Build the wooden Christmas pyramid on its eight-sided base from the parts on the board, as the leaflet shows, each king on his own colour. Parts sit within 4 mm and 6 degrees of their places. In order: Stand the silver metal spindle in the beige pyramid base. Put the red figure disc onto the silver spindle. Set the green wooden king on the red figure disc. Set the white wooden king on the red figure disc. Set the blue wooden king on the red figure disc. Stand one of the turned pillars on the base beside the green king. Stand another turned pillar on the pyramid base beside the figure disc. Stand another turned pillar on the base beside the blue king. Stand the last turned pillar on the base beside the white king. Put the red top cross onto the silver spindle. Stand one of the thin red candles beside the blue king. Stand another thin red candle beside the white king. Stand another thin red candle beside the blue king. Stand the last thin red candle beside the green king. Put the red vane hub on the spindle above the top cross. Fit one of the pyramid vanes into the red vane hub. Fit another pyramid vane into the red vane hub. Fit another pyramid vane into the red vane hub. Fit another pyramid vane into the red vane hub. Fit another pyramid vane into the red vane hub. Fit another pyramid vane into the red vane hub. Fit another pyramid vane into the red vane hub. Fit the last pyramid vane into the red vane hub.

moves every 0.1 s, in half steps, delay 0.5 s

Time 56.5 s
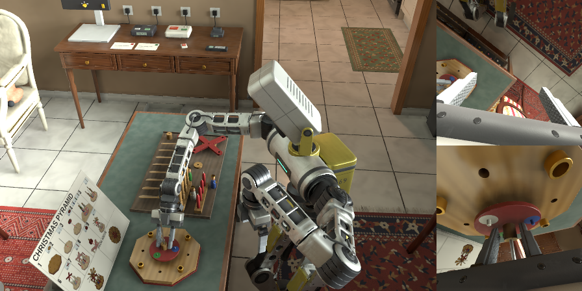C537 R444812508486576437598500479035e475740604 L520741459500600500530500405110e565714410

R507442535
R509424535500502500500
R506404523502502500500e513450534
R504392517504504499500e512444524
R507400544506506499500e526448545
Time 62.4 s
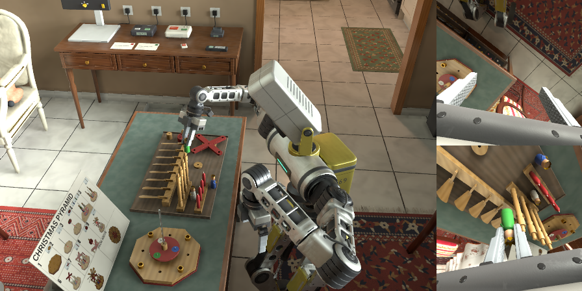C537 R461773613472591468576500435017e538742660 L520741459500600500530500405110e565714410

R473482381498538500500e403434430
R473484381498538500500
R475484380499538502500
R475486380498538500500
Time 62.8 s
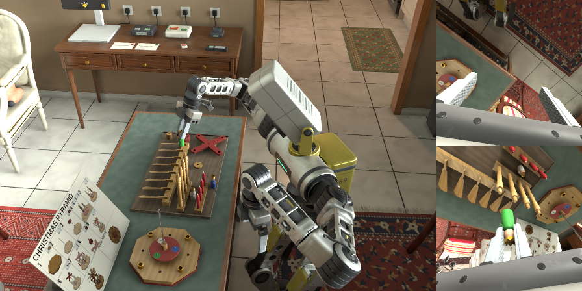C537 R457751595465591477556500417017e520732656 L520741459500600500530500405110e565714410

R475484380498538500500
R475484380500536500500e449450366
R476484382500536500500e464456361
R478486382499538502500e478468357
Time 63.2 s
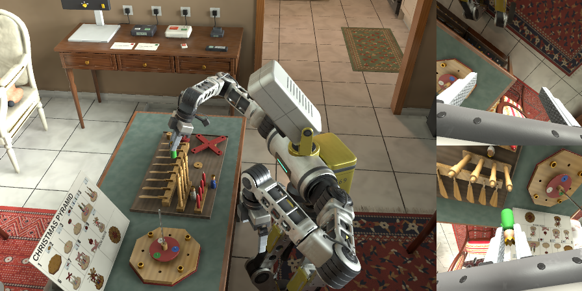C537 R451747569460591488530500405017e498717640 L520741459500600500530500405110e565714410

R478494382499538502500
R476506382498538500500
R478534392500538500500
R480566408500536502500
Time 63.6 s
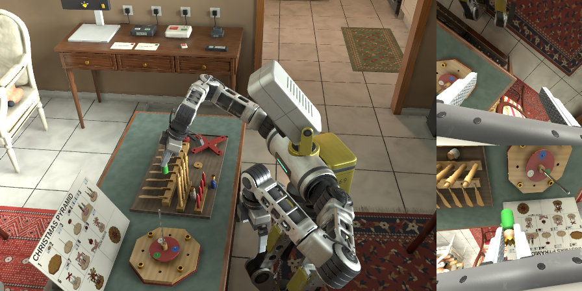C537 R445743543458591500502501400017e483706612 L520741459500600500530500405110e565714410

R486596439499530502500
R492614467498522500500e498556453
R495624489498516500500e490558478
R500626498500512500500e489560488
